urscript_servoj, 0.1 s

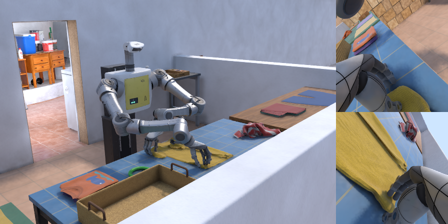R joints 60 34 -48 68 85 -59 -65, 802 -135 27, 35 0 -94, 0 100 0, 36, tips 14 25 134, 25 77 135, 7 77 135, -11 77 131. L joints 64 17 -74 108 59 -58 11, 462 -195 27, 0 0 -100, 1 100 0, 39, tips 14 -23 134, 25 -79 135, 7 -78 135, -11 -79 132. Torso joints 672. Base. Camera 1850 -1432 810, -68 68 -28, 71 70 -3
servoj([1.0475, 0.5941, -0.8349, 1.1846, 1.4886, -1.0228, -1.1348]) # right
rq_move(166) # right
set_thumb([0.014, 0.025, 0.134]) # right
set_index([0.025, 0.077, 0.135]) # right
set_middle([0.007, 0.077, 0.135]) # right
set_ring([-0.011, 0.077, 0.131]) # right
servoj([1.1195, 0.3031, -1.2938, 1.8909, 1.0298, -1.0151, 0.1910]) # left
rq_move(159) # left
set_thumb([0.014, -0.023, 0.134]) # left
set_index([0.025, -0.079, 0.135]) # left
set_middle([0.007, -0.078, 0.135]) # left
set_ring([-0.011, -0.079, 0.132]) # left
set_torso([0.672])
set_base([0.000, 0.000, 0.0000])

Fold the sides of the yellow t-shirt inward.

servoj([1.0390, 0.5852, -0.8356, 1.1699, 1.4860, -1.0143, -1.1494]) # right
set_thumb([0.014, 0.024, 0.134]) # right
servoj([1.1057, 0.2999, -1.3033, 1.8797, 1.0158, -1.0024, 0.1819]) # left
set_thumb([0.014, -0.024, 0.134]) # left
set_index([0.025, -0.078, 0.135]) # left
set_ring([-0.011, -0.078, 0.132]) # left
set_base([0.000, 0.000, 0.0002])
